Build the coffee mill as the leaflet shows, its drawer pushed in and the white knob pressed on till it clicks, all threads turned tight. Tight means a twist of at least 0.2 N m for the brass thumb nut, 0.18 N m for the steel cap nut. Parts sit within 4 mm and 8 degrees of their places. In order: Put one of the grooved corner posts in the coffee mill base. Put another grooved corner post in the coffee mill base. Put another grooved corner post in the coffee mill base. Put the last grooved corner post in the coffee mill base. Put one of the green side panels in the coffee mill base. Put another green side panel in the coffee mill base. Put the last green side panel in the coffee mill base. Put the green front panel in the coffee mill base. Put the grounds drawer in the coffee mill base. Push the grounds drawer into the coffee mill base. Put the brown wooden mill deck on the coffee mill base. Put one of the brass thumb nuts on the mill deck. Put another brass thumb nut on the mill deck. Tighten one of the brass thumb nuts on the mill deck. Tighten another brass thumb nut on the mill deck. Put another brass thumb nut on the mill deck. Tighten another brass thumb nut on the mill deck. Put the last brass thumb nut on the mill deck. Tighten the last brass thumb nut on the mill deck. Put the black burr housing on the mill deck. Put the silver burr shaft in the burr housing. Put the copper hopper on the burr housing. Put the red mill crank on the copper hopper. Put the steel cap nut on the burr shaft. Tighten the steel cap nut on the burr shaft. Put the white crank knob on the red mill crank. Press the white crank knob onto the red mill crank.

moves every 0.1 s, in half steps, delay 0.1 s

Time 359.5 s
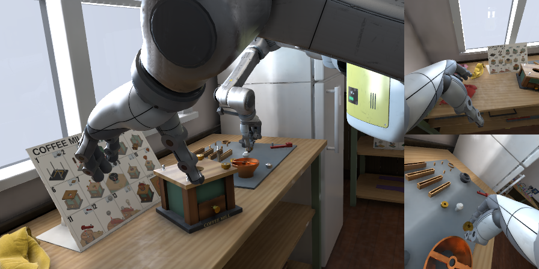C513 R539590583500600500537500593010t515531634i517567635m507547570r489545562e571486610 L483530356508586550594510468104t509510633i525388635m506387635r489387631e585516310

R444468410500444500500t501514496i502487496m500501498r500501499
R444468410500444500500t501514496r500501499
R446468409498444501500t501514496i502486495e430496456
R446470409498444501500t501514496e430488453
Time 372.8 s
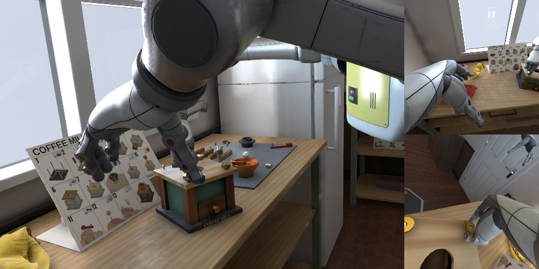C513 R486576477499600500522501402015t515529634i516572635m507548568r489546560e521498571 L483530356508586550594510468104t509510633i525388635m506387635r489387631e586516310

R503498498500386500500i500501500m500499505r500498504
R503496498502386499500t500499500i500501500m500499506r500499506
R503496501503386501500i500501500m500500506r500499507
R501498502503386501500i500501500m500500503r500499506
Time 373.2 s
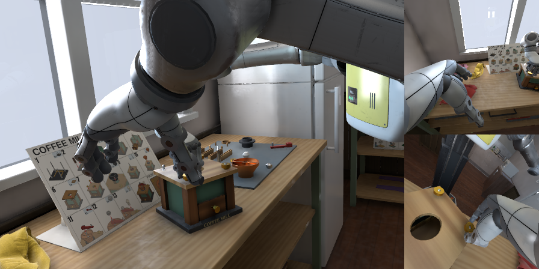C513 R486576477499600499588500452017t515527634i516574635m507547573r489545565e513505554 L483530356508586551594510468104t509510633i525388635m506387635r489387631e586516310

R501498502503386501500m500500502r500499505
R504498502504388499500m499500502r500499503
R504498502504386502500m499500502e488464414
R501496502504386502500m500500502
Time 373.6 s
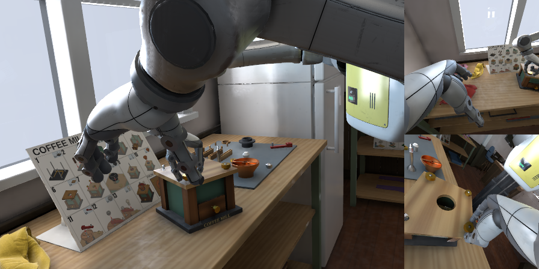C513 R486576477500600498595500533018t515527634i516575635m507547576r489544571e508503534 L483530356508586551594510468104t509510633i525388635m506387635r489387631e586516310

R501496502504386502500m500500502r500500501
R502498503504386502500m500500502
R501498504502386503500m500500502
R499496503502386503500m500500502
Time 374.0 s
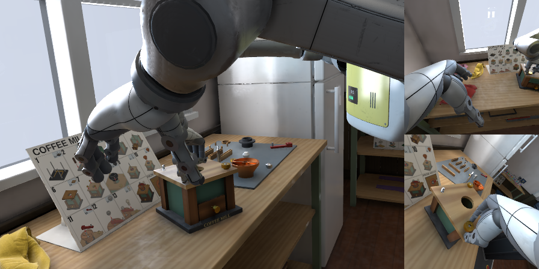C513 R486576477500600499538501592018t515527634i516575635m507547578r489544571e507493524 L483530356508586551594510468104t509510633i525388635m506387635r489387631e586516310

R501496502501386502500m500500502
R501496502501388502500
R502498503501388502500
R502498503501388502500e514450536
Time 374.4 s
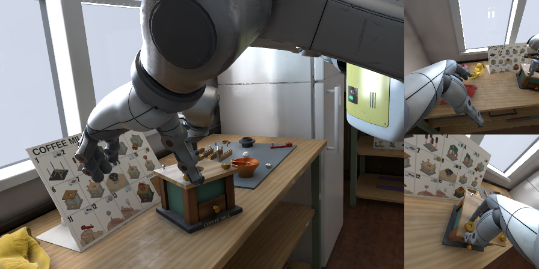C513 R486576477500600500456500590018t515527634i516575635m507547580r489544572e509482525 L483530356508586551594510468104t509510633i525388635m506387635r489387631e586516310

R501498502500388500500
R501498502500390500500
R502496503500388500500
R502496503500388500500e527472580
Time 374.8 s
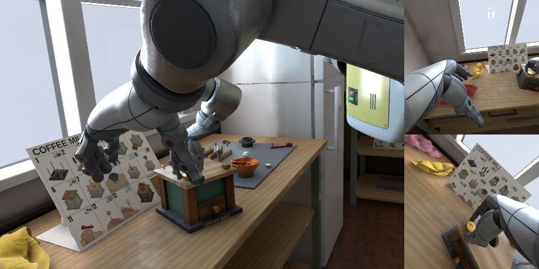C513 R486576477500600500404500527018t515527634i516575635m507547580r489544572e512473536 L483530356508586551594510468104t509510633i525388635m506387635r489387631e585516310

R502498503498392501500
R502498503497406499500
R501498504497442499500
R499496503497480499500
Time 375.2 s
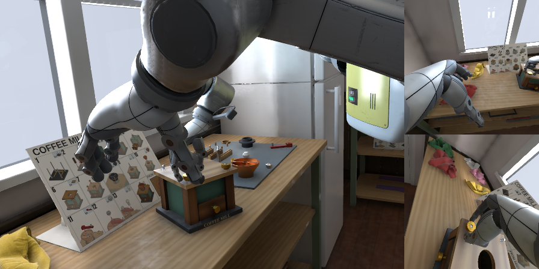C513 R486576477499600501411500455018t515527634i516575635m507547580r489544572e518467551 L483530356508586551594510468104t509510633i525388635m506387635r489387631e585516310

hold
hold
Ri500498500
Rt501504500i500495500
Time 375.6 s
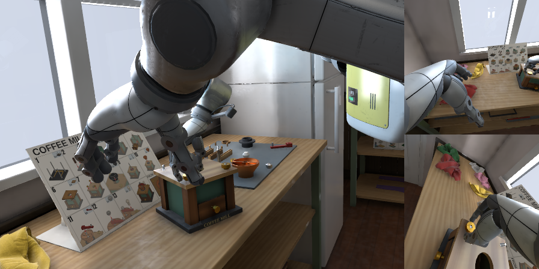C513 R486576477500600500412500452018t515527634i516575635m507547580r489544572e519466553 L483530356508586551594510468104t509510633i525388635m506387635r489387631e585516310

Ri500495500
Ri500495500
Rt500503501i500495500
Ri500499500
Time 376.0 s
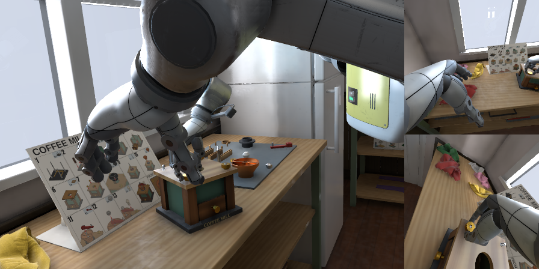C513 R486576477500600500412500452012t515531634i516571636m507547580r489544572e519467553 L483530356508586551594510468104t509510633i525388635m506387635r489387631e585516310

Rt501504500
Rt500503499i500494499
Rt501508497i502488497m500500498r500500498
Rt501512496i503483495m500500496r500500497
R501500502500506500500t501513496i503483495r500500497
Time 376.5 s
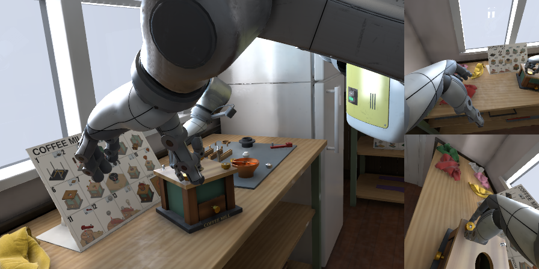C513 R486576477500600500412500452009t516532634i517569636m507547579r489544570e519467553 L483530356508586551594510468104t509510633i525388635m506387635r489387631e585516310

R499498503500542500500t501513496i502484495m500500497r500500497e487512477
R498498501500580500500t501514496m500500497r500500497
R498498501500604500500t501514496m500500497r500500497e469528429
R501498502501612502500t501515496i501486496m500500497r500500497
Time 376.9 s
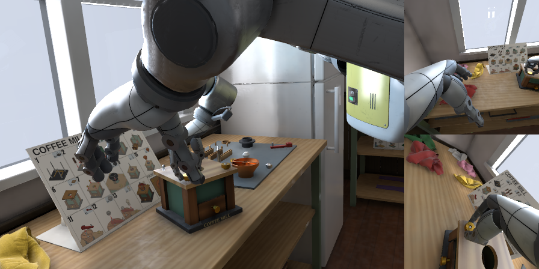C513 R485576477500600500400500490009t515531634i517567635m507547574r489544566e516469549 L483530356508586551594510468104t509510633i525388635m506387635r489387631e586516310

R501498502501614502500t501515496m500500497r500501497
R501498502501616502500t502515496i502487496m500500497r500501497
R501498502500616500500t501516496m500500497r500501497e481542424
R503498501500616500500t501516496m500501497r500501498
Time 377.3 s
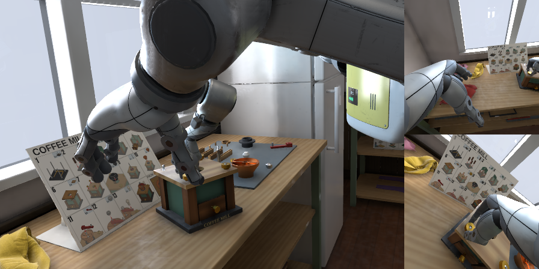C513 R485576477499600499427500569010t515531634i517567636m507547571r489545562e511476533 L483530356508586551594510468104t509510633i525388635m506387635r489387631e585516310

R503498501500616500500t502516496
R500498500500614500500t501515496r500502499
R500498500500614500500t501514496
R501498502500614500500t501514496i502485495e496534483
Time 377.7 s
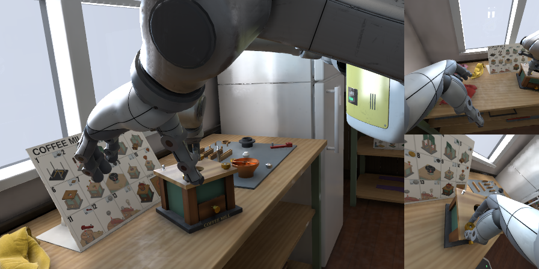C513 R485576477499600500504500600009t516533634i517569636m507548568r489546561e508486523 L483530356508586551594510468104t509510633i525388635m506387635r489387631e585516310

R501498502497616499500t501513496
R502498499498616501500t501514496
R500498500498616501500t501513496
R500498500497614499500t501513496
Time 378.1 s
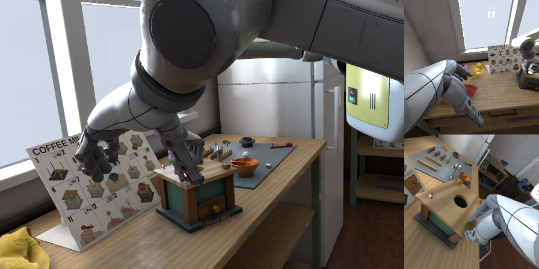C513 R485576477499600501579500562009t516533634i516569636m507548568r489547560e507495524 L483530356508586551594510468104t509510633i525388635m506387635r489387631e586516310

R500498500496614501500t501513496e507530568
R501498502497616502500t501512496
R501498502498616501500t501512496
R500498500497616499500t501513496
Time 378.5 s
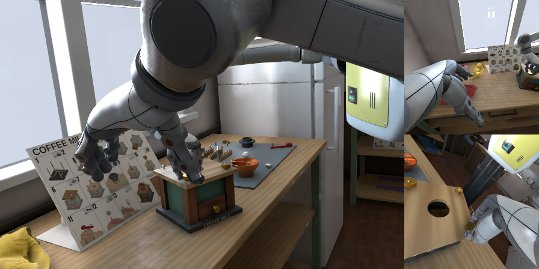C513 R485576477499600501598501481009t516533634i516569636m507548568r489547560e509501539 L483530356508586551594510468104t509510633i525388635m506387635r489387631e586516310

R500498500497616502500t501513496
R498496501497616502500t501513497e539486601
R498498501497614502500t501514497
R498498501497616502500t501514497
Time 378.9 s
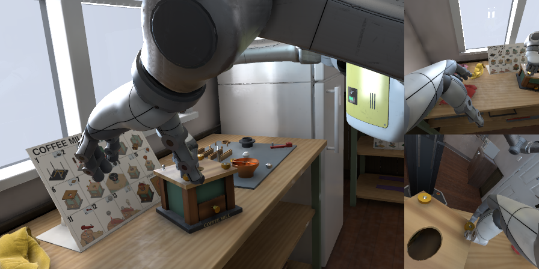C513 R485576477500600501550501413010t516532634i516568635m507548568r489547560e515501560 L483530356508586551594510468104t509510633i525388635m506387635r489387631e586516310

R499498503498612504500t501514496
R499498503498604504500t501515496i502486496
R499496503498570504500t501515496
R499496503497528502500t501514496
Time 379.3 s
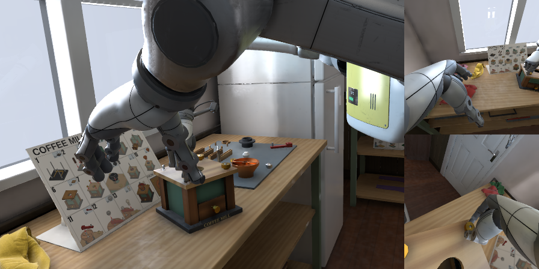C513 R486576477500600501474501403010t515532634i517568635m507548568r489547560e522486569 L483530356508586551594510468104t509510633i525388635m506387635r489387631e585516310

Rt501514496
R499498503t501515495i502487496
Rt501513497i502489497
R501498502t500505499i500495499
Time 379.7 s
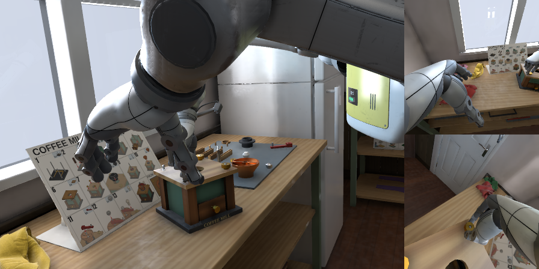C513 R485576477500600499468500405010t515532634i517567635m507548568r489547560e522481568 L483530356508586551594510468104t509510633i525388635m506387635r489387631e585516310

R504500502501498502500t500499500i499500500
R504500502501488502500
R504500502500476500500t500499500i500501500
R502500503500446500500
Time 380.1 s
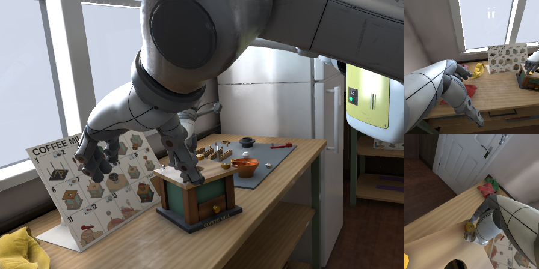C513 R486576477499600500474500403013t515530634i516569636m507548568r489547560e522482569 L483530356508586551594510468104t509510633i525388635m506387635r489387631e585516310

R502500503500410500500t500498500i500502500
R501500502500392500500t499495499i500506499m500500502r500499502
R502498499500388500500t499496500i500505499r500497506
R503498498500386500500t500498500m500498508r500497507
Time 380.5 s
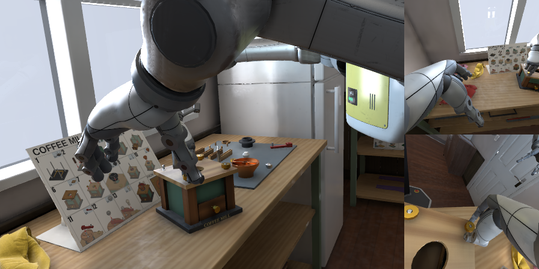C513 R485576477499600500538500408018t515526634i516573635m507548569r489546562e519499568 L483530356508586550594510468104t509510633i525388635m506387635r489387631e585516310

R504498499502386499500i500501500m500498508r500498507
R503498501503386501500t500501500m500499508r500499505e459500385
R503496501503388501500m500500502r500500503
R503496501504386502500m500501502
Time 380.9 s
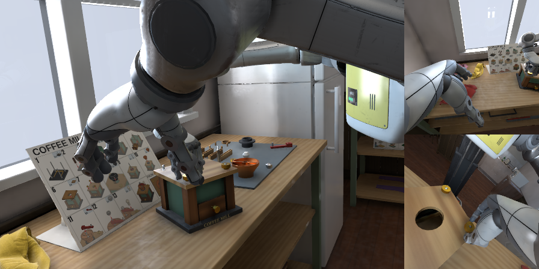C513 R486577477499600498594500467019t514526634i516576635m507546578r489543570e511503549 L483530356508586551594510468104t509510633i525388635m506387635r489387631e586516310

R503498501504386502500r500500501
R501498502504386502500m499501502
R501498502504386502500
R502498503505386504500
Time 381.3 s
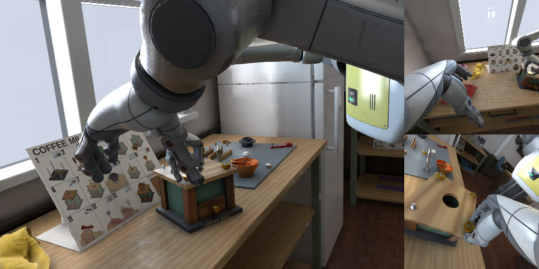C513 R486576477500600498587501549019t514526634i516576635m507547580r489543571e508499530 L483530356508586551594510468104t509510633i525388635m506387635r489387631e586516310

R502498503505388504500e501452451
R501498504504386502500
R499496503502386503500
R499496503501386502500
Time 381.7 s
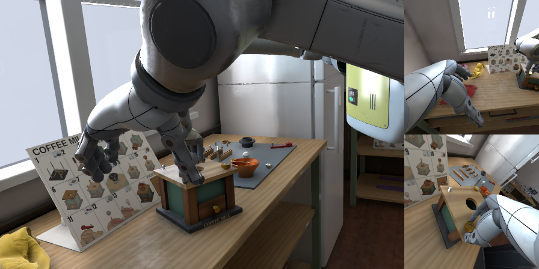C513 R486577477500600499522501598019t514526634i516576635m506547580r489543571e508490522 L483530356508586551594510468104t509510633i525388635m506387635r489387631e586516310

R502496503501388502500
R502498503501388502500e511446524
R502498503501388502500
R501498502501388502500
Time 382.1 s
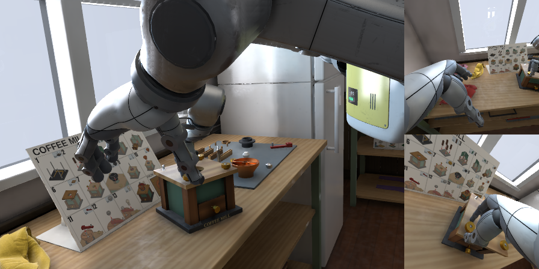C513 R485576477500600500441500581019t514526634i516576635m506547580r489543571e510478525 L483530356508586551594510468104t509510633i525388635m506387635r489387631e585516310

R501498502500388500500
R502498503500388500500e522466572
R502498503500390500500
R502496503497392499500
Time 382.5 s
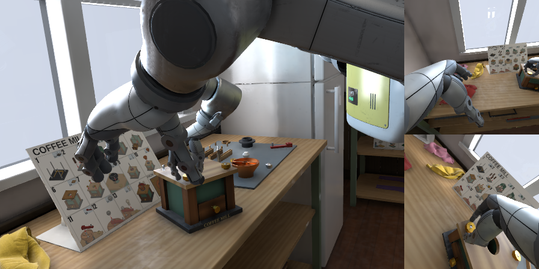C513 R486577477500600501400500510019t514526634i516576635m506547580r489543571e513470537 L483530356508586551594510468104t509510633i525388635m506387635r489387631e585516310

R502498503497400499500e527476562
R501498504497434499500
R499496503497474499500
hold
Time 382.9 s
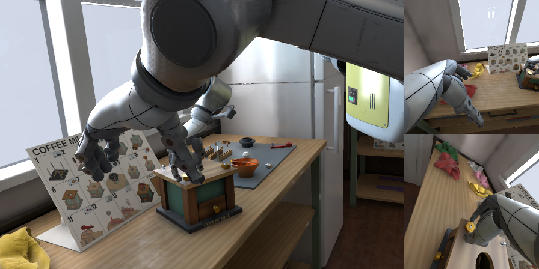C513 R486576477499600501412500452019t515526634i516576635m506547580r489543571e519464549 L483530356508586551594510468104t509510633i525388635m506387635r489387631e585516310

hold
hold
R502500503500500500500
Rt501503500i500498500
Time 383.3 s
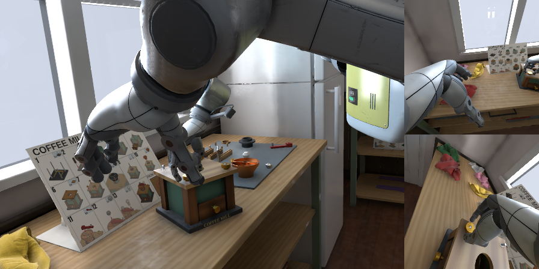C513 R485576477500600500412500452019t515526634i516576635m506547580r489543571e519464550 L483530356508586551594510468104t509510633i525388635m506387635r489387631e585516310

Rt501505500i500496500
Rt501505500
Rt501504500i500496500
Rt500499500i500496500
